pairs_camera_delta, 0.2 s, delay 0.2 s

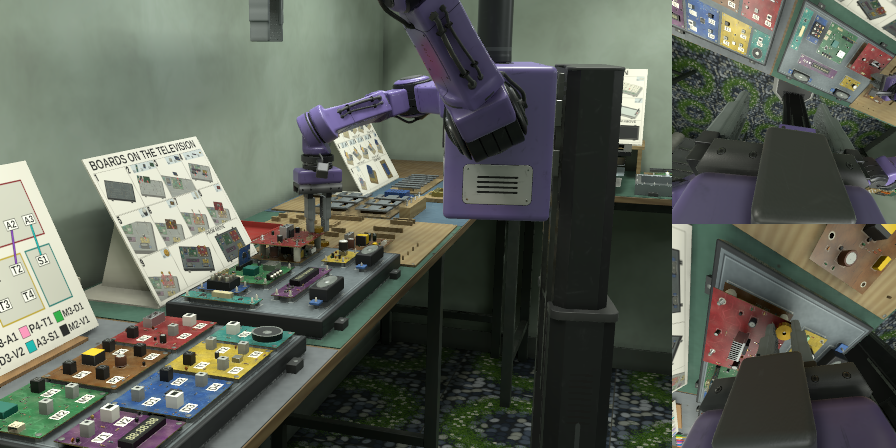R -39 3 1805, 0 98 21, 95 -6 31, 22. L -106 -294 1309, -1 98 21, 13 -21 97, 94. Base. Camera 1275, 1 -98 -21

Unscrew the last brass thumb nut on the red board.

R: position x=+1 y=+0 z=+0 rotation rx=+0.0 ry=-7.3 rz=-1.6 grip=-21 | L: position x=+0 y=+0 z=+0
